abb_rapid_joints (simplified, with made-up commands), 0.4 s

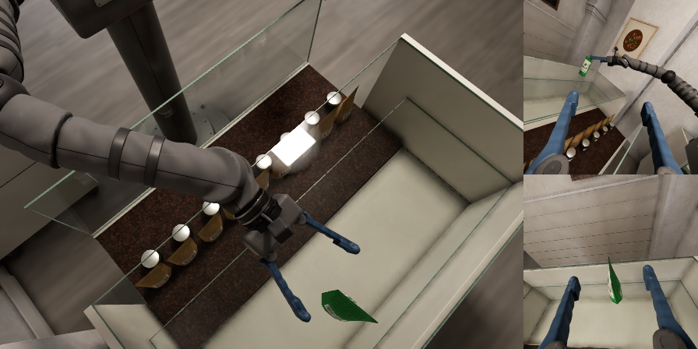R joints 104 20 -116 67 -141 37 65, 873 -105 588, 89 16 -43, 17 -99 0, 124. L joints -9 28 48 140 -97 90 -35, 371 289 619, 63 -77 -7, -71 -61 36, 124. Camera 821 -223 1204, -25 24 -94, 65 76 2
T_ROB_R: MoveAbsJ [104.5,19.6,-116.3,66.7,-141.4,36.9,64.6], v10, fine, tool0;
T_ROB_R: g_MoveTo 124.0;
T_ROB_L: MoveAbsJ [-9.2,28.5,48.4,139.7,-97.4,89.8,-35.3], v10, fine, tool0;
T_ROB_L: g_MoveTo 124.0;

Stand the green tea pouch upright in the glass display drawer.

T_ROB_R: MoveAbsJ [100.3,16.2,-115.6,58.8,-139.6,32.7,62.9], v80, fine, tool0;
T_ROB_R: g_MoveTo 84.0;
